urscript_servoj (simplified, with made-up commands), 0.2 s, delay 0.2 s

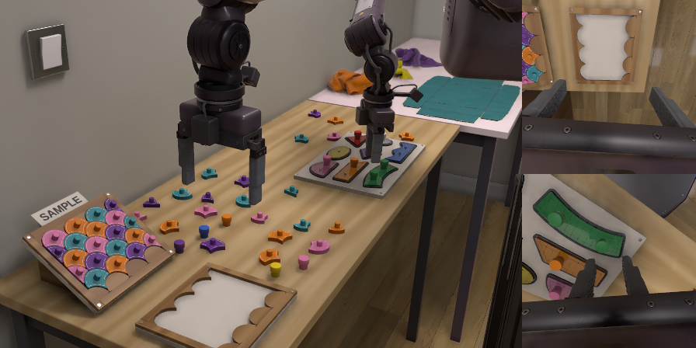R joints 73 47 -112 132 -71 -32 152, 244 -161 87, 0 1 -100, -33 94 1, 34. L joints 128 63 -141 97 -72 14 -173, 461 403 239, 0 0 -100, -93 36 0, 110. Torso joints 841. Base. Camera 251 1177 609, 17 -90 -40, -98 -20 1
right: servoj([1.2664, 0.8279, -1.9510, 2.3059, -1.2360, -0.5542, 2.6573])
right: rq_move(177)
left: servoj([2.2382, 1.1072, -2.4693, 1.6997, -1.2495, 0.2419, -3.0114])
left: rq_move(0)
set_torso([0.841])
set_base([0.000, 0.000, 0.0000])

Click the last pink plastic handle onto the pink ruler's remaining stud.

right: servoj([1.2661, 0.8293, -1.9515, 2.3067, -1.2353, -0.5553, 2.6567])
left: servoj([2.2394, 1.1083, -2.4691, 1.7018, -1.2507, 0.2415, -3.0102])
set_base([0.041, 0.084, 0.0392])
